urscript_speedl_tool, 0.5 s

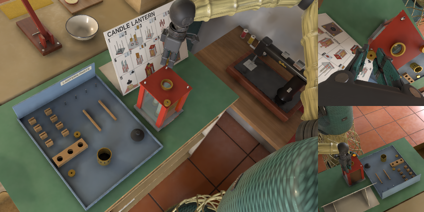R 176 810 707, 0 100 0, -33 0 -95, 23. Base. Camera 1056, 14 85 51, 99 -17 0

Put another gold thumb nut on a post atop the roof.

speedl(in_tool([0.001, 0.001, 0.025, -0.01, -0.01, 0.00]), a=5)
rq_move(223)
set_base([0.000, 0.000, 0.000])
